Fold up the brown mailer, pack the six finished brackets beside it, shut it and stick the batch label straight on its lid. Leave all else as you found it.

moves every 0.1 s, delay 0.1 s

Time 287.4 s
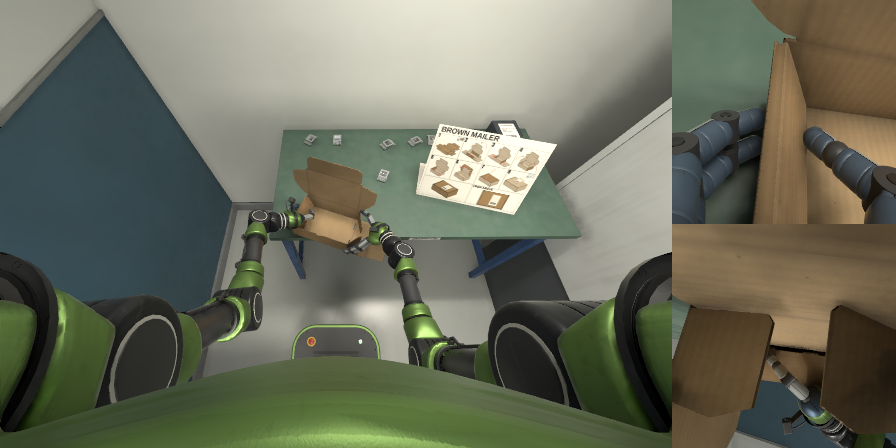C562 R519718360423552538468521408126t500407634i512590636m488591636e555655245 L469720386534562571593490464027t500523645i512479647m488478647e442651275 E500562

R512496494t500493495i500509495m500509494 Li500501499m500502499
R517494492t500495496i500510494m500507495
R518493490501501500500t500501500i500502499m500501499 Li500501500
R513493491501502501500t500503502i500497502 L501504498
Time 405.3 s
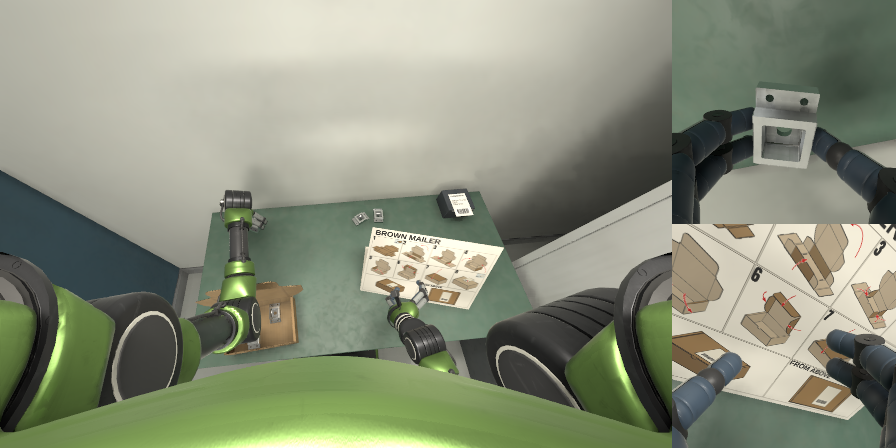C562 R560701297539553575580440501062t500460645i512539646m488539647e575625180 L424710365521597510410515541033t500525644i512474646m488474646e442653267 E500562

L542487451493498502500
L544490452494498503500
L547494455496499503500t500472489
L551497459498500503500
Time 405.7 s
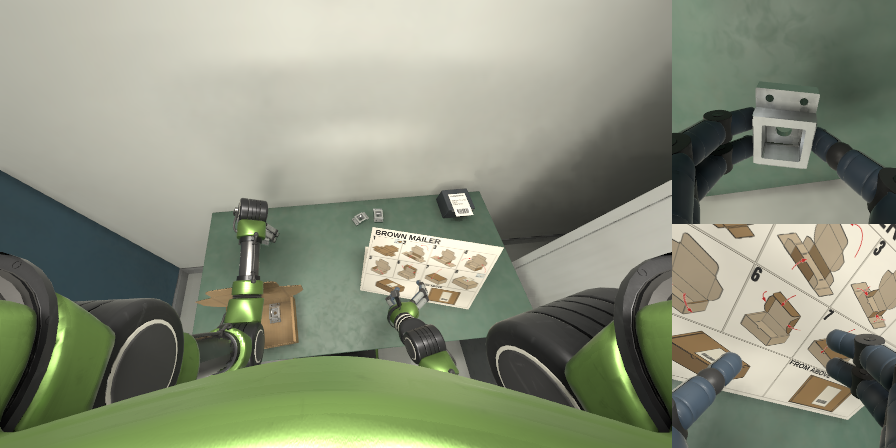C562 R560701297539553575580440501062t500460645i512539646m488539647e575625180 L438705348519598503409516538033t500525644i512474646m488474646e445655253 E500562

L554499464
L556502467501501501500
L557504469502502500500
L558506470503502499500
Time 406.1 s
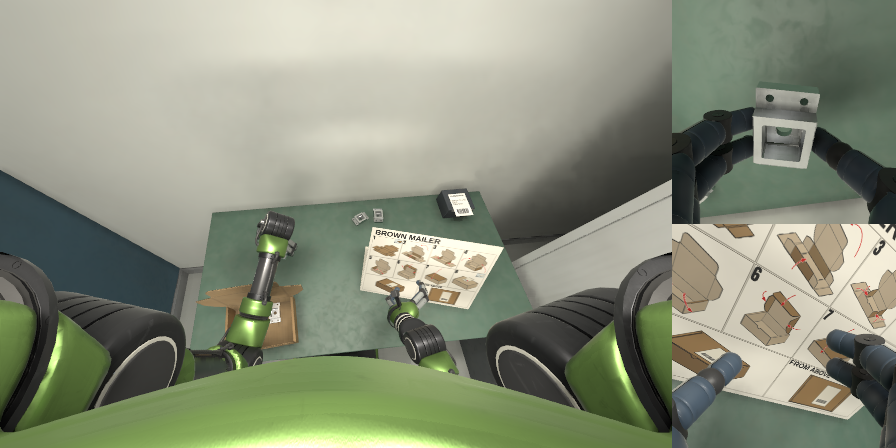C562 R560701297539553575580440501062t500460645i512539646m488539647e575625181 L456705335516599502409513538033t500525644i512474646m488474646e443655243 E500562

L558506469503502497500
L556507467503502495500
L553508464503502494500
L550509460502502493500
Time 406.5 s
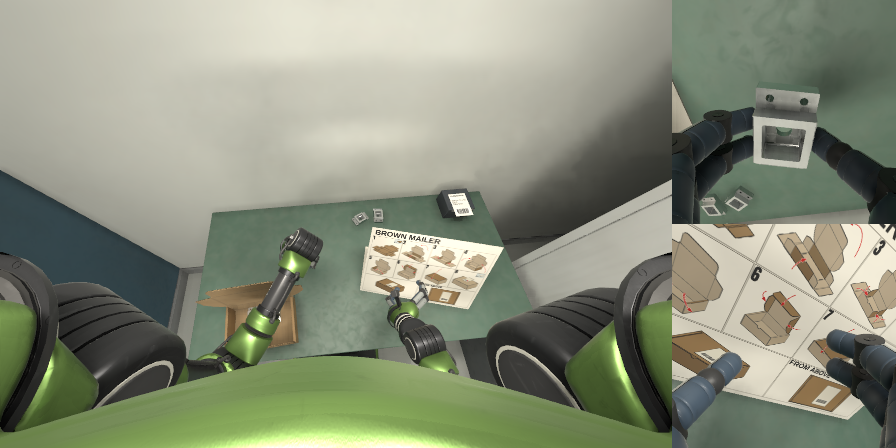C562 R560701297539553575580440501062t500460645i512539646m488539647e574625181 L476707324517598506410514541033t500525644i512474646m488474646e439654239 E500562

L545509454501500493500
L539510449500499493500
L527510444499497493500
L514510441498494494500
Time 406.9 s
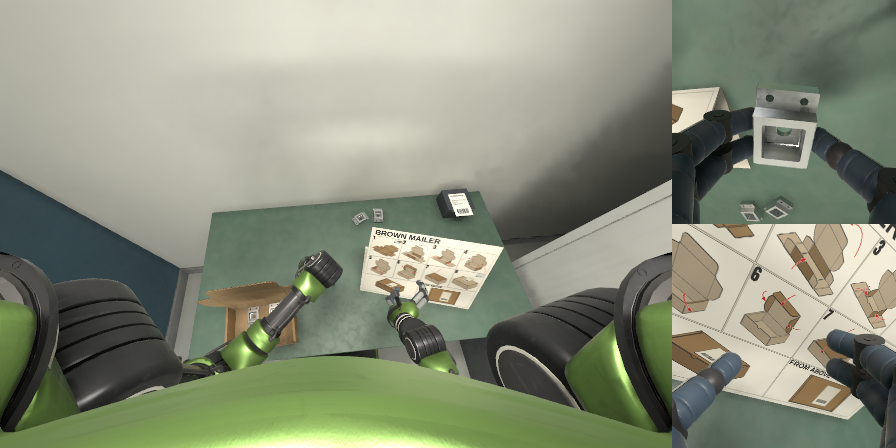C562 R560701297539553575580440501062t500460645i512539646m488539647e574625181 L492709309524597508411519542033t500525644i512474646m488474646e433653237 E500562

L493509443498491496500
L473507449497488499500
L456504460497486502500
L445502471498485504500
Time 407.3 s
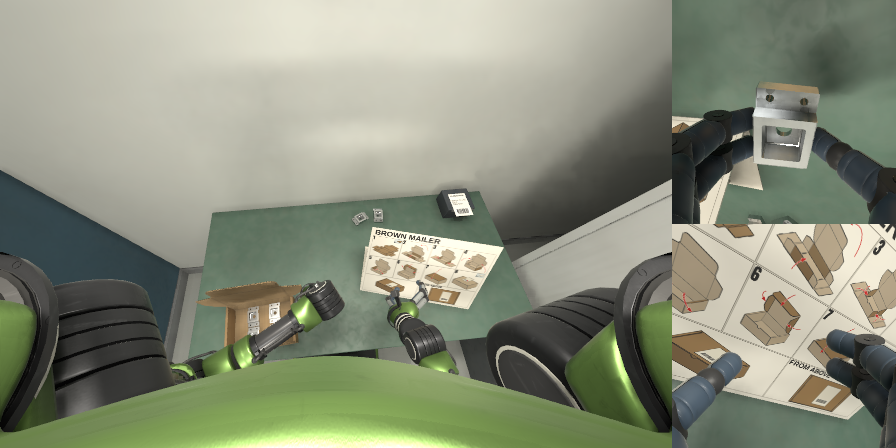C562 R560701297539553575580440501062t500460645i512539646m488539647e574625181 L492712290528596509409524533033t500525644i512474646m488474646e420650233 E500562

L439500481499484506500
L437498487499484506500
L436497491499485507500
L436497492499485507500i500525490
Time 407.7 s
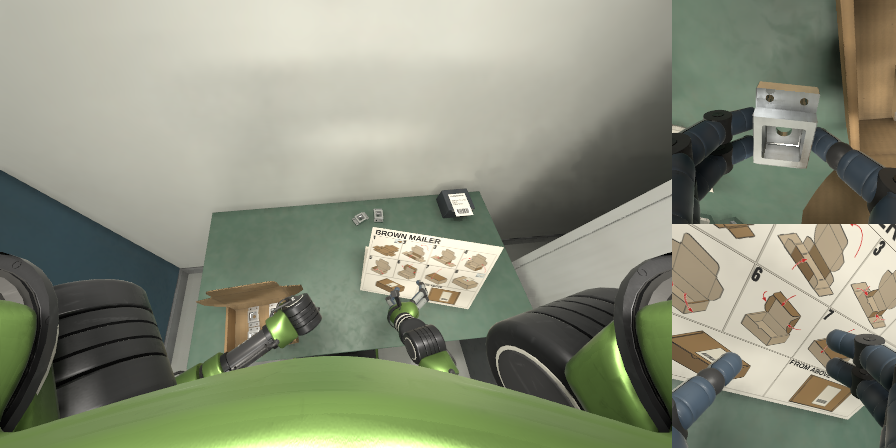C562 R560701297539553575580440501062t500460645i512539646m488539647e575625181 L470712282520597512403518513033t500525644i512474646m488474646e408642218 E500562

L436499493500485508500
L437501493501486508500
L439505493501487508500
L441509494501489507500
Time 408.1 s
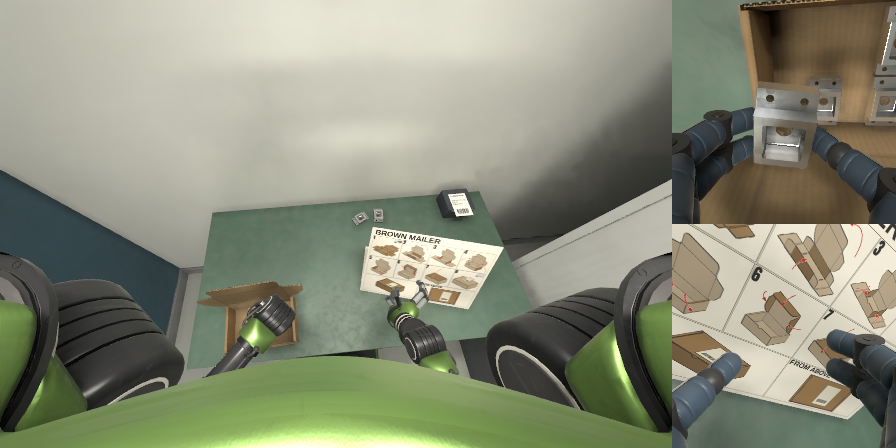C562 R560701297539553575580440501062t500460645i512539646m488539647e575625181 L450712280511598514401511498033t500525644i512475646m488474646e413637204 E500562

L444514497502491507500
L446518499502494508500
L456516500502496507500
L473511501
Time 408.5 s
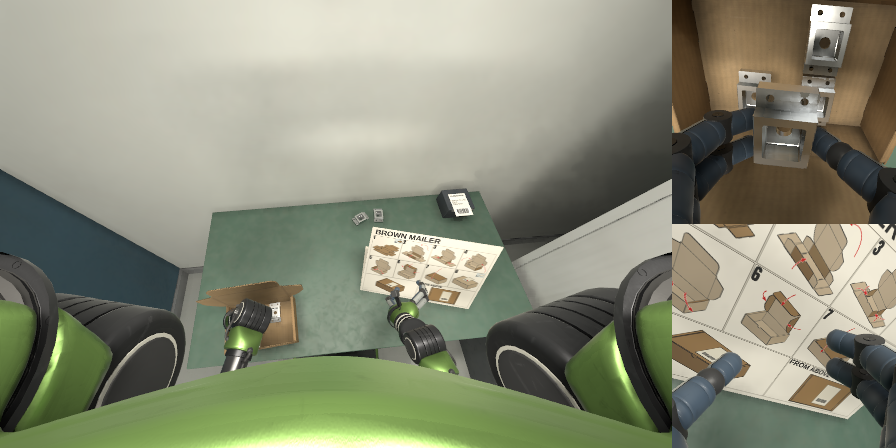C562 R560701298539553575580440501062t500460645i512539646m488539647e575625181 L431716279502599516401504487033t500525644i512475646m488475646e439634191 E500562

hold
hold
hold
hold
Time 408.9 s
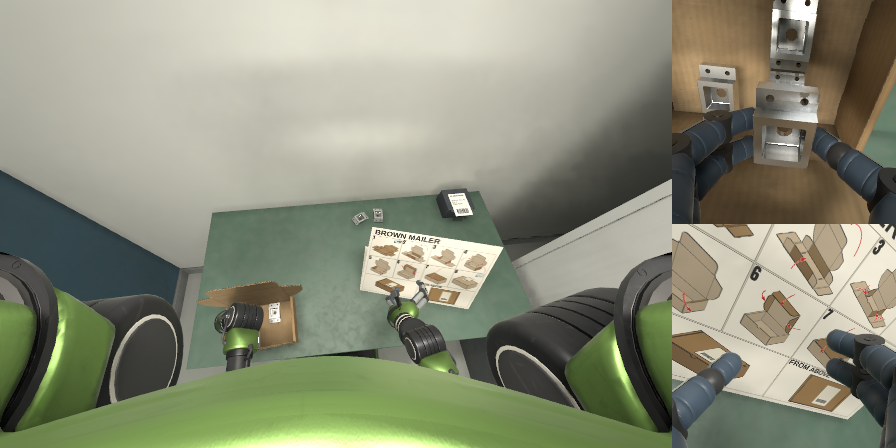C562 R560701297539553575580440501062t500460645i512539646m488539647e574625181 L423719278498599517401501485033t500525644i512475646m488475646e451635191 E500562

hold
hold
hold
hold
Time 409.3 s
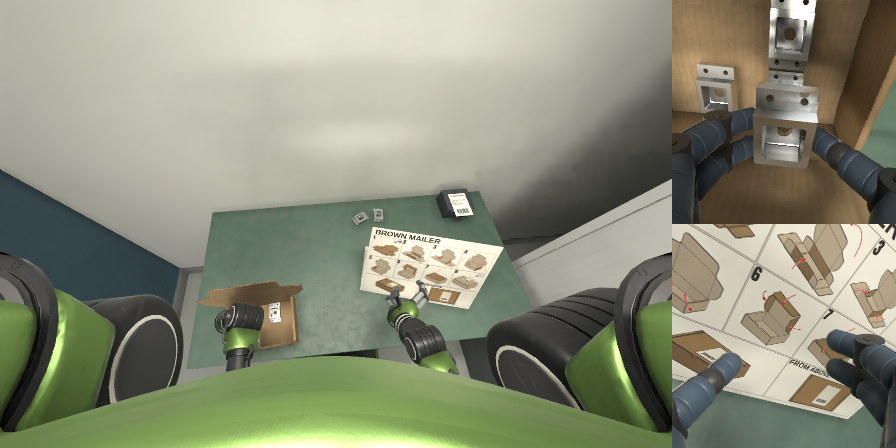C562 R560701297539553575580440501062t500460645i512539646m488539647e575625181 L424719279498598517401500485033t500525644i512475646m488475646e451635191 E500562

hold
L500513504
L500525508
L500533510
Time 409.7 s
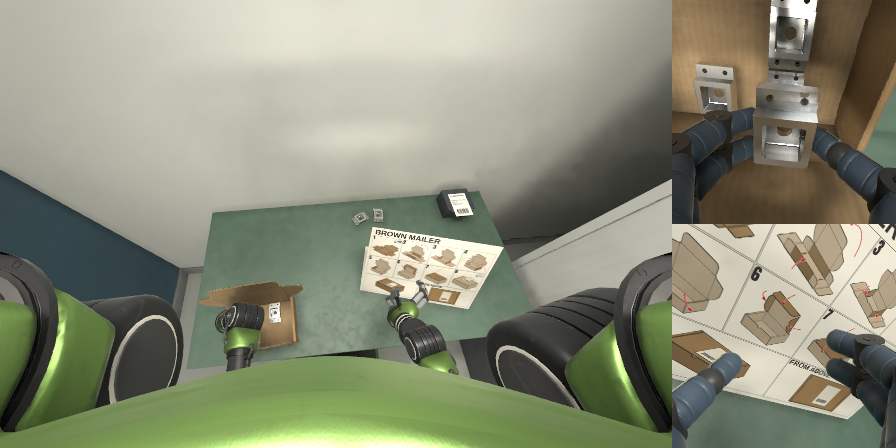C562 R560701297539553575580440501062t500460645i512539646m488539647e575625181 L424721279498598517401500485033t500525644i512475646m488475646e450635192 E500562

L499532510
L499527508
L499521506
L500515503
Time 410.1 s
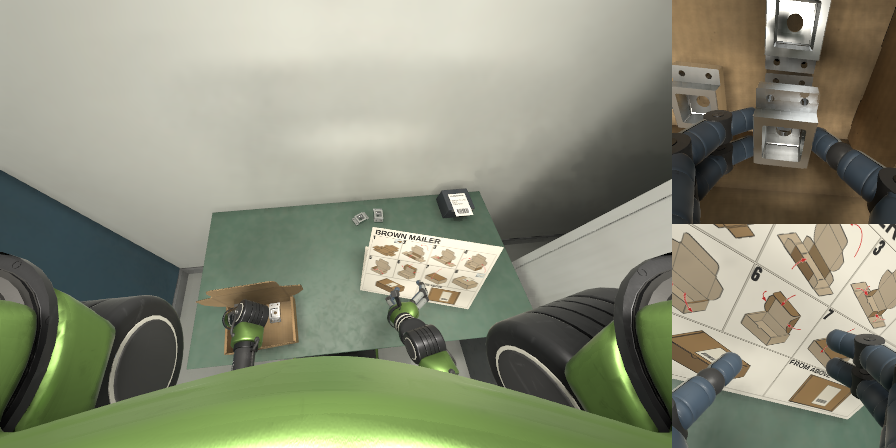C562 R560701297539553575580440501062t500460645i512539646m488539647e575625181 L423732282498598517401500485033t500525644i512475646m488475646e450639197 E500562

L500511502t500479493i500519493m500520494
Lt500493498i500507498m500507498
Lt500501500i500499500m500499500
Lt500502500i500498500m500498500
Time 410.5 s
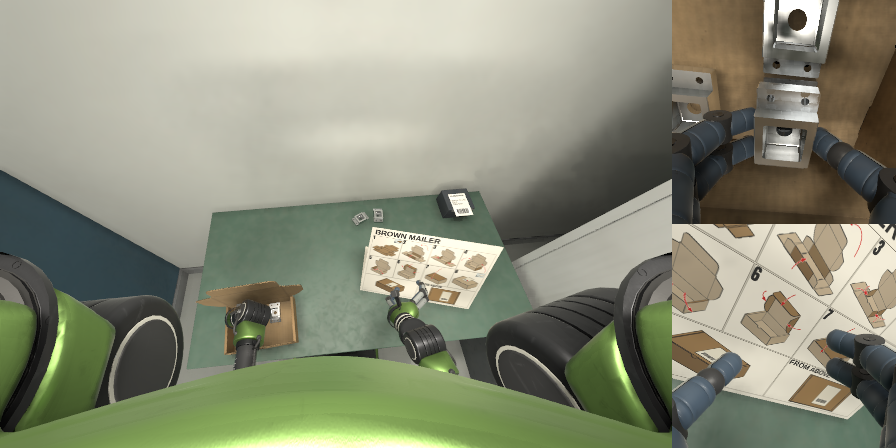C562 R560701297539553575580440501062t500460645i512539646m488539647e575625181 L423735283498598517401500485035t500526644i512474646m488474646e449641200 E500562

Lt500502500i500497500m500497500
Lt500503500i500496500m500496500
Lt500506500i500494500m500494500
hold
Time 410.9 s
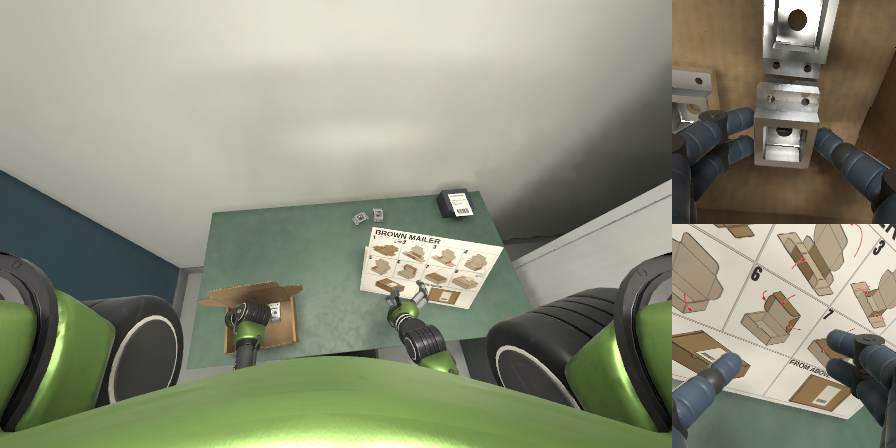C562 R560701297539553575580440501062t500460645i512539646m488539647e575625181 L423735283498598517401500485042t500530644i512471646m488471646e449641200 E500562

Lt500504501
hold
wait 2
L500489500
L500476498t500501500i500498500m500498500
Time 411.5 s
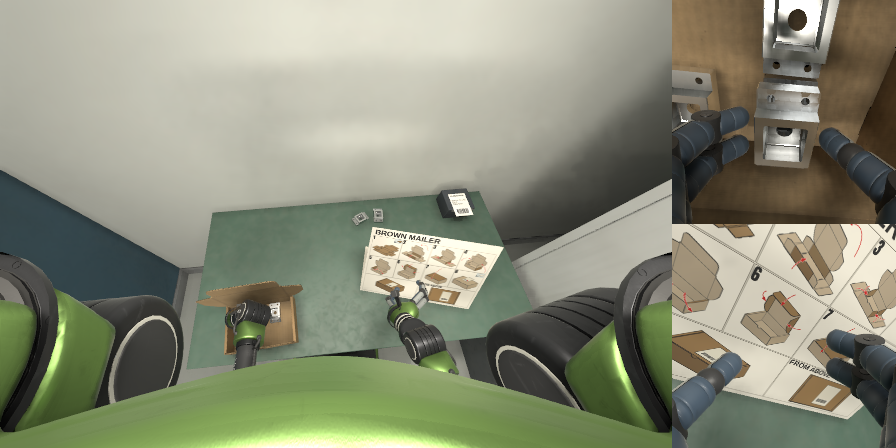C562 R560701297539553575580440501062t500460645i512539646m488539647e575625181 L423735283498598517401500485051t500535645i512467646m488467646e449641199 E500562

L501460493
L505453488500501500500t500504500i500495500m500495500
L519458491500505498500t500505500
L535469497500510496500
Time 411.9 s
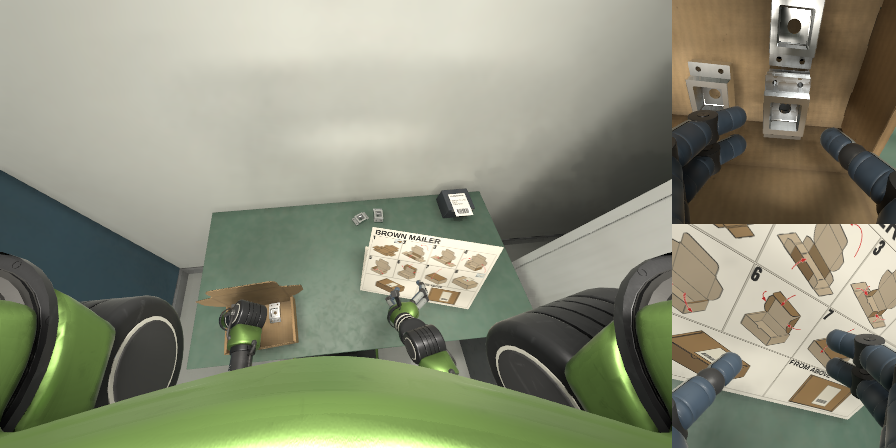C562 R560701297539553575580440501062t500460645i512539646m488539647e575625181 L424722280498598517401500486056t500537645i512464646m488464646e449637194 E500562

L547481503500513495500
L552488506500514495500
L555493508500514494500
L559497509501514494500
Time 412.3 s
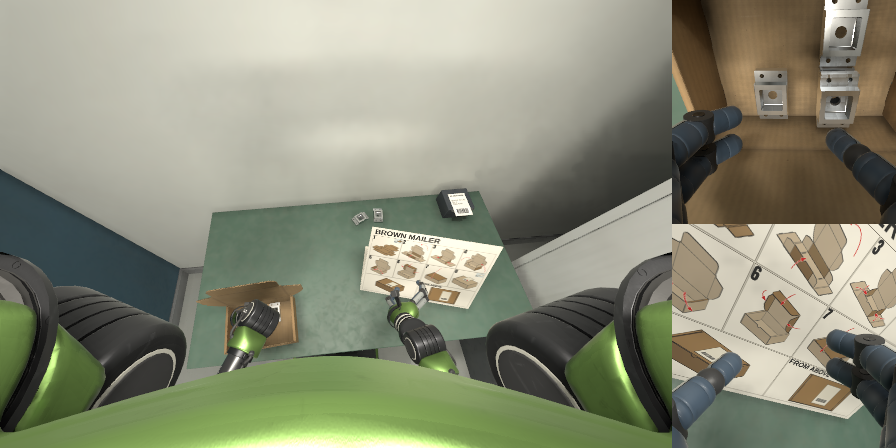C562 R560701298539553575580440501062t500460645i512539646m488539647e575625181 L440715281505598518400505500061t500540645i512462646m488462646e424635194 E500562

L563499509502514493500
L566501508502513493500
L566502508502513493500
L566502508502512493500
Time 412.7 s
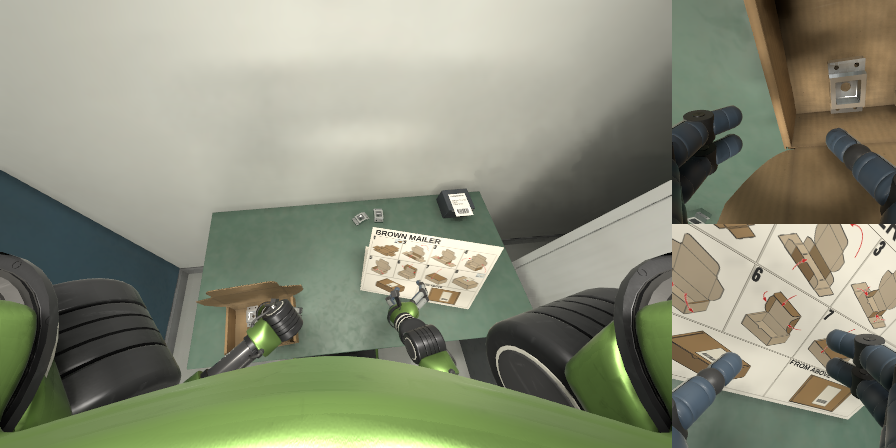C562 R560701297539553575580440501062t500460645i512539646m488539647e575625181 L461715283515597519402512516061t500540645i512462646m488462646e406639213 E500562

L565502509502512493500
L564501511503512493500
L561499516503513493500
L558497524503513494500
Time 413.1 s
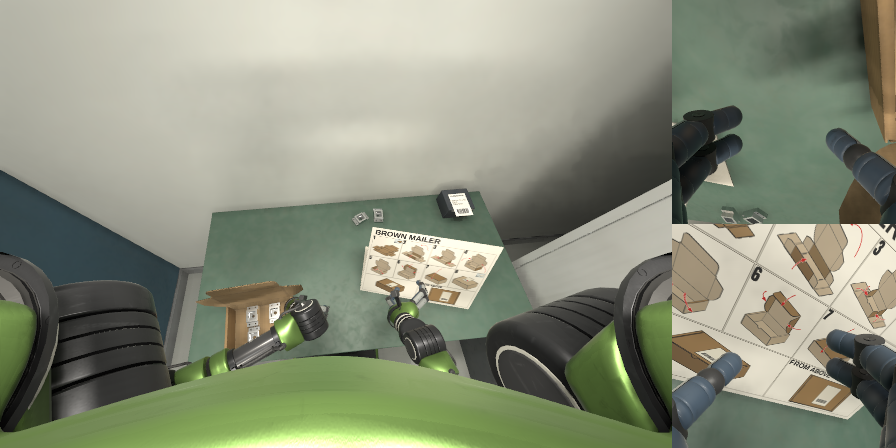C562 R560701297539553575580440501062t500460645i512539646m488539647e575625181 L484715286525595519407518530061t500540645i512462646m488462646e410646229 E500562

L552495534503514495500
L543494544504515497500
L531494553505515499500
L519495560506515501500
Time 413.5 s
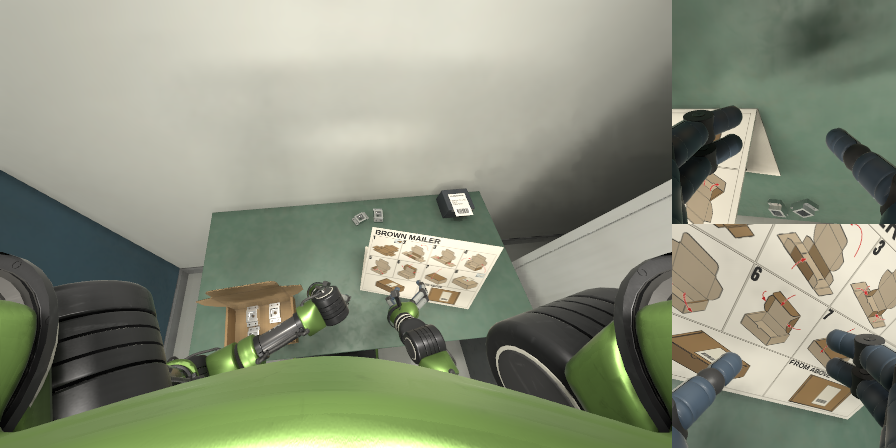C562 R560701297539553575580440501062t500460645i512539646m488539647e574625181 L502713300533593517415521549061t500540645i512462646m488462646e426652237 E500562

L509497564507514502500
L503499565507513503500
L501501565506512503500
L503502564506510503500
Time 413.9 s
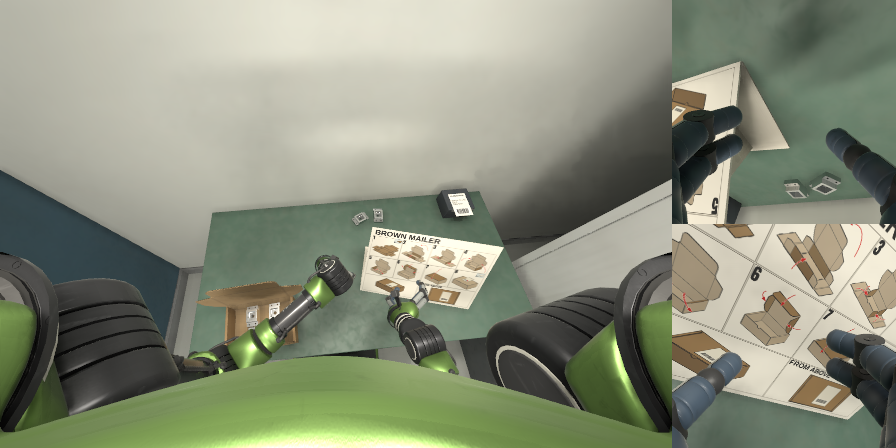C562 R560701297539553575580440501062t500460645i512539646m488539647e574625181 L505713319534592518423516561061t500540645i512462646m488462646e435654240 E500562

L507502564506509502500
L513502563505508501500
L518500562505507500500
L522499560505506500500
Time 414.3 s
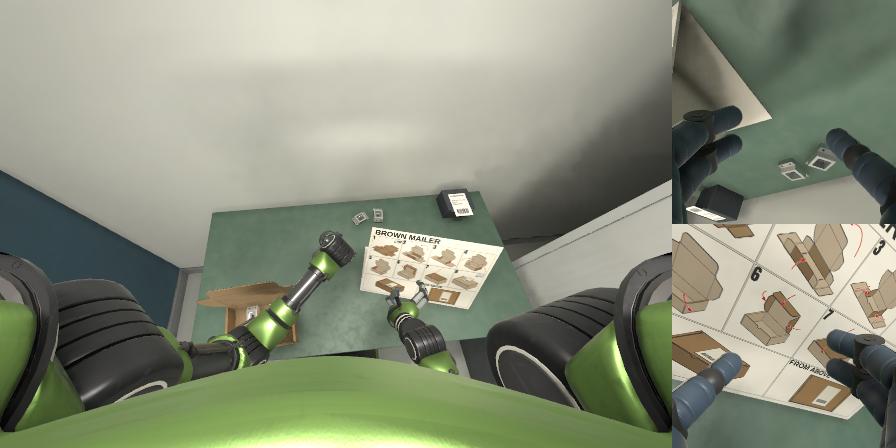C562 R560701297539553575580440501062t500460645i512539646m488539647e574625181 L510714344534592519431511571061t500540645i512462646m488462646e449655253 E500562

L525497559505505499500
L527495558505505499500
L528494558504506500500
L528493557504507501500
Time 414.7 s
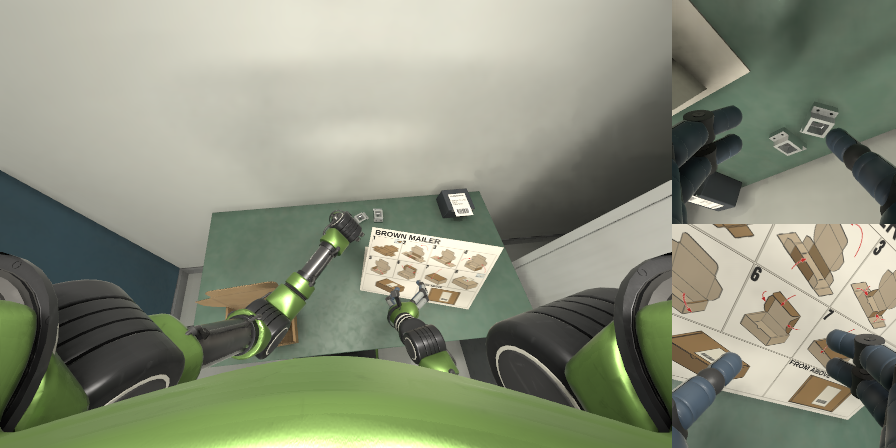C562 R560701297539553575580440501062t500460645i512539646m488539647e574625180 L519712364536591522436507576061t500540645i512462646m488462646e460651269 E500562

L527493558505509502500
L524495558505512503500
L519497550505512503500
L511498531
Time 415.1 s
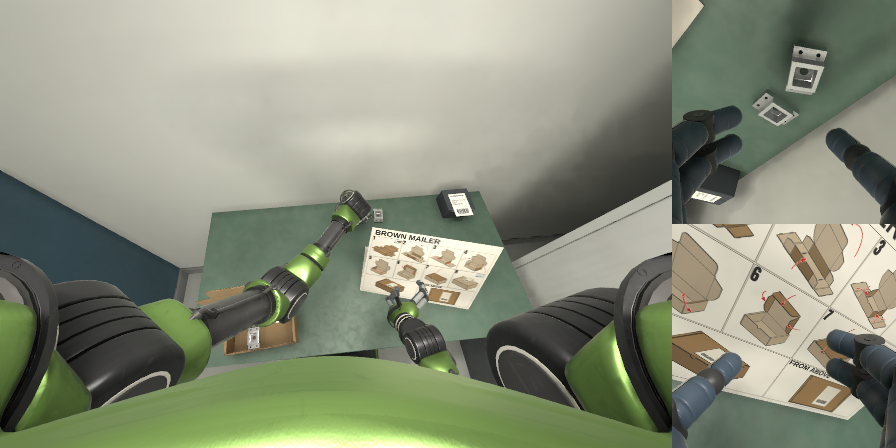C562 R560701297539553575580441501062t500460645i512539646m488539647e574625180 L528711383536591521446502584061t500540645i512462646m488462646e470643286 E500562

hold
L499499502501501500500
hold
hold
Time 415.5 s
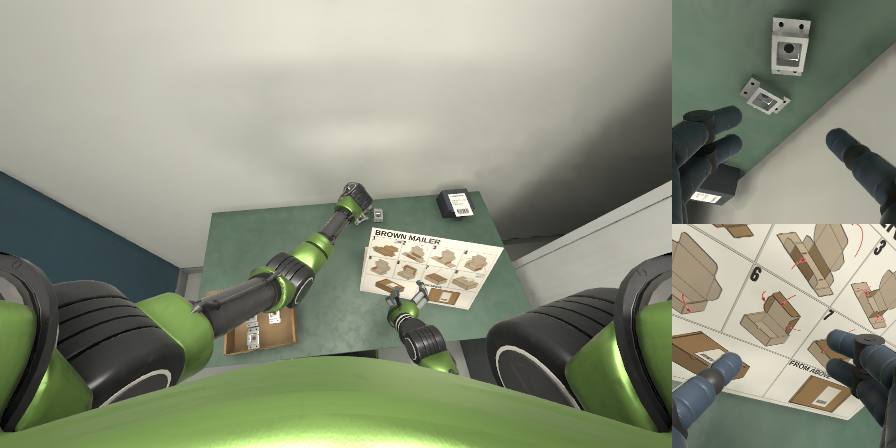C562 R560701297539554575580441501062t500460645i512539646m488539647e574625180 L529711387536591522449500586061t500540645i512462646m488462646e472641289 E500562

hold
hold
L499499499
L499499498
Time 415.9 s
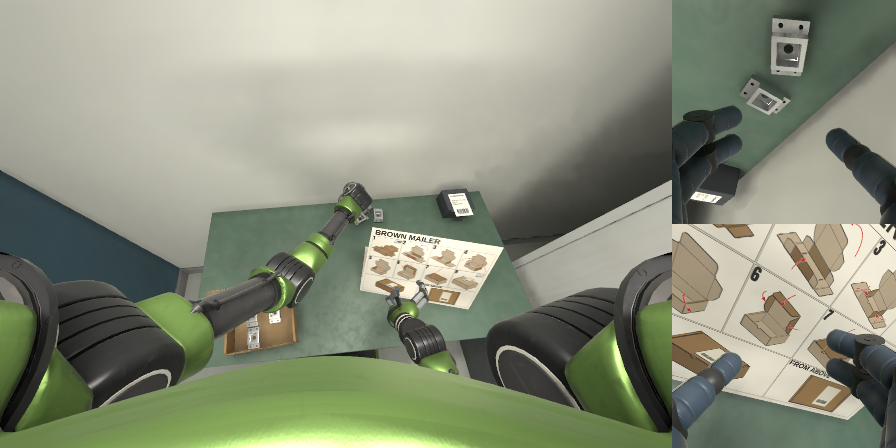C562 R560701297539553575580441501062t500460645i512539646m488539647e574625180 L529711387536591522449500586061t500540645i512462646m488462646e472641289 E500562

hold
hold
hold
hold
R499501499 L499501499
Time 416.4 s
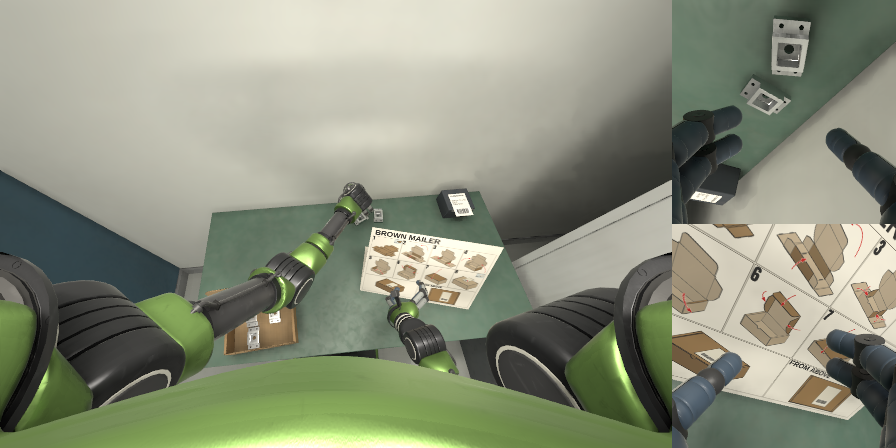C562 R560701297539553575580441501062t500460645i512539646m488539647e574625180 L529711387536591522449500586061t500540645i512462646m488462646e472641289 E500562

R499508499e500508500 L499507499e500508500
R499517499e499517500 L499516499e500517500
R499525499e499525500 L499524499e500524500
R499527499e499527500 L499527499e500526500
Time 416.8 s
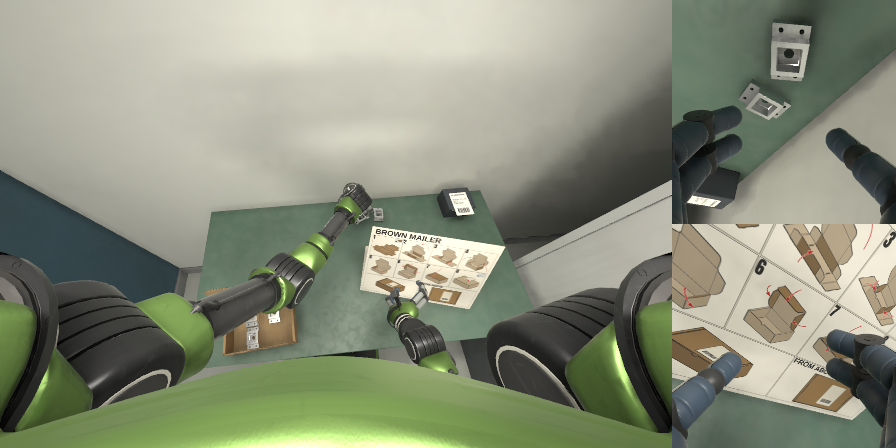C562 R560702297539553575580441501062t500460645i512539646m488539647e574624180 L529711387536591522449500586061t500540645i512462646m488462646e472640289 E500562

R499525499e500526500 L499525499e500526500
R499519499e500521499 L499519499e499523499
hold
hold
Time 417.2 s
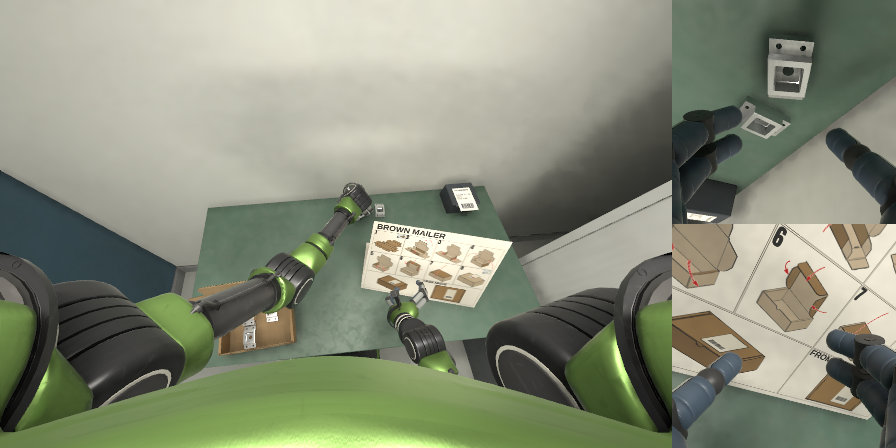C562 R560702297539554575580441501062t500460645i512539646m488539647e574624180 L529711387536591522449500586061t500540645i512462646m488462646e472640289 E500562

L499499499
hold
hold
hold
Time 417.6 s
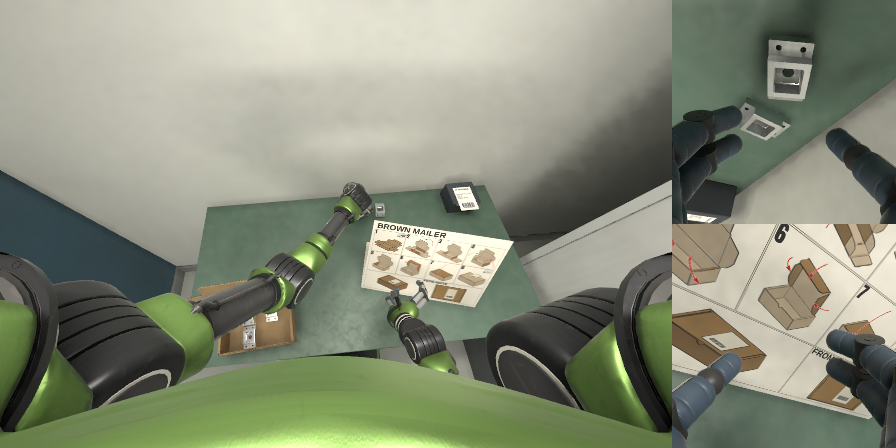C562 R560701297539554575580441501062t500460645i512539646m488539647e574625180 L529711387536591522449500586061t500540645i512462646m488462646e472641289 E500562

L499517499t500498500i500501500m500501500
L499533500t500492499i500506500m500506500
L499541500t500498500i500501500m500501500
L499536500t500489498i500509499m500509499
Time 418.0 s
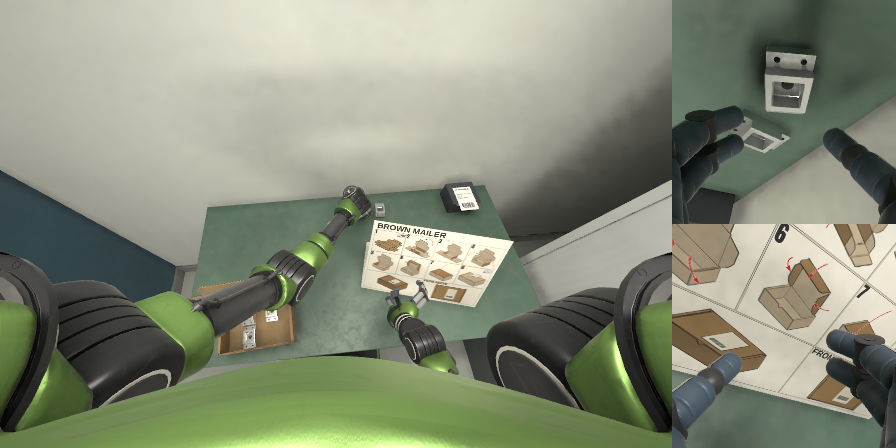C562 R560702297539553575580441501062t500460645i512539646m488539647e575625181 L529718387536591522449500586055t500536645i512464646m488464646e473640291 E500562

L499528499t500499501i500502501m500502501
L499520498t500493499i500505500m500506500
L499511498t500503501i500499501m500499501
hold
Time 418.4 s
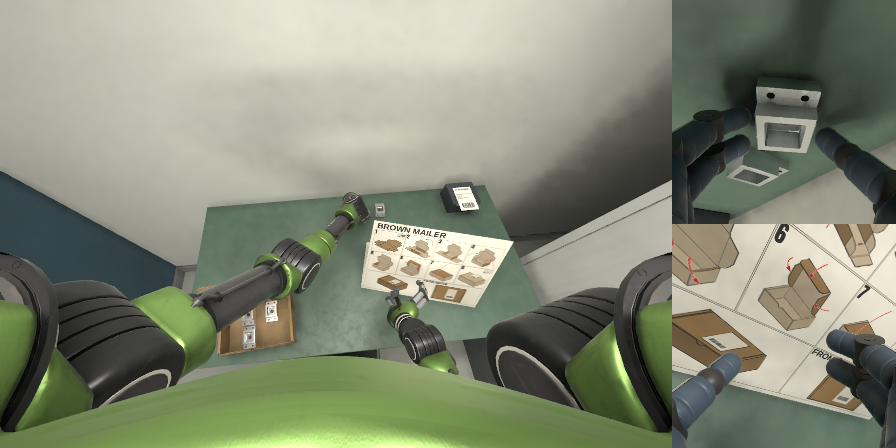C562 R560702297539554575580441501062t500460645i512539646m488539647e575625180 L529728387536591522449500586045t500531645i512469646m488469646e476634297 E500562

hold
Lt500496500i500504500m500505500
Li500505500
Lt500495500
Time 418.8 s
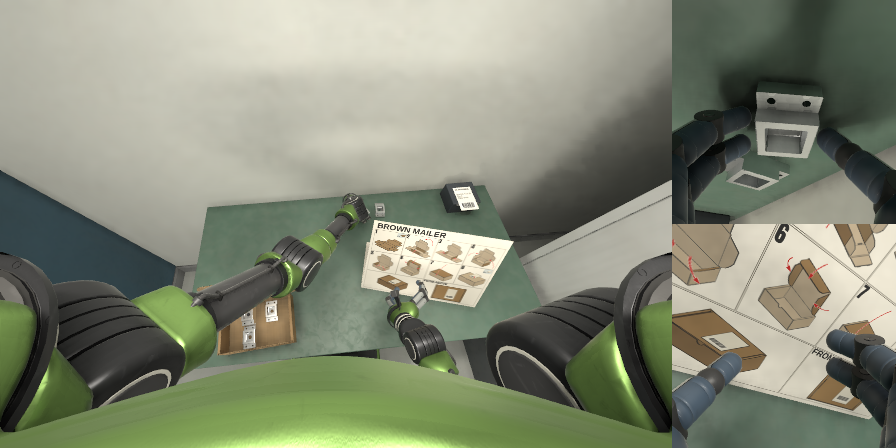C562 R560702297539553575580441501062t500460645i512539646m488539647e575625181 L529728387536591522449500586045t500532645i512469647m488470647e477634297 E500562

Lt500495500i500505500m500505500
Lt500495500i500505500m500505500
Lt500501500i500505500m500505500
Lt500495499i500504499m500505499
Lt500482494i500513496m500513496
